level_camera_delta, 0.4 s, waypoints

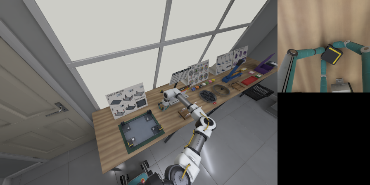R 276 955 560, 0 100 0, 20 0 98, 32, tips 0 -4 199, 28 16 199, -27 15 200. Base. Camera 965, 0 75 66, 100 0 0

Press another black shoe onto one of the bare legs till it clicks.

R500500500500500500481t500512495i483491496m517491495 B500500500
